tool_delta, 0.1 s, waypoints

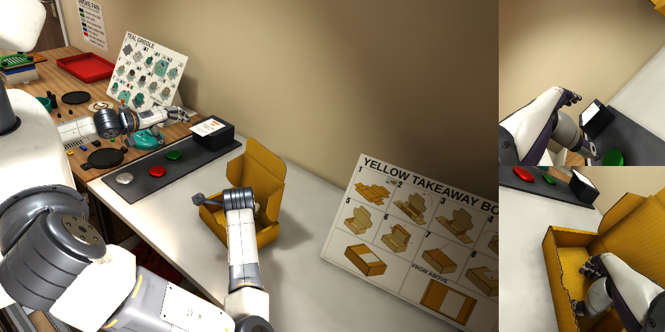R 12 759 739, 0 100 1, 15 -1 99, 56, tips 15 11 124, 21 82 125, 4 83 125, -13 85 122, -28 87 109. L -212 645 1068, 50 74 44, -67 66 -35, 96, tips 15 12 123, 21 -105 125, 4 -107 125, -13 -107 122, -28 -104 103. Base. Camera 1575, 4 59 81, 100 -6 0

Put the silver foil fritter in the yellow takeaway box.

R499498508501500500502t500500500i500501500m500501500r500500500l500500500 L488553477467504502500t500500501i501498499m500500500r500500500l500498500 B500500500
